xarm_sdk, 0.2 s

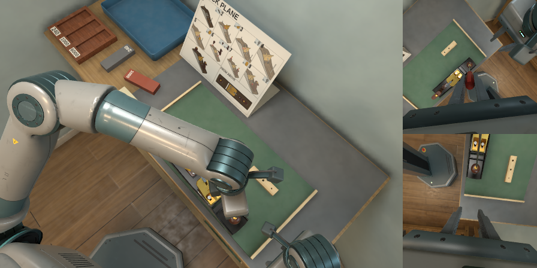R 436 -389 192, 0 0 -100, 96 -26 0, 48. L 473 -212 298, 2 -14 -99, -74 -67 8, 24. Base. Camera 324 -221 1012, 32 23 -92, 57 -82 0
right.set_servo_cartesian([435.5, -388.9, 192.4, -179.9, 0.0, 74.8])
right.set_gripper_position(320)
left.set_servo_cartesian([472.9, -212.4, 298.3, 175.5, -6.8, -47.5])
left.set_gripper_position(156)
base.move(0.0, 0.0, 0.0)

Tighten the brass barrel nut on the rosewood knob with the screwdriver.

right.set_servo_cartesian([435.5, -389.0, 192.5, -180.0, -0.1, 74.8])
left.set_servo_cartesian([473.0, -212.9, 297.9, 175.6, -6.8, -47.3])
left.set_gripper_position(0)
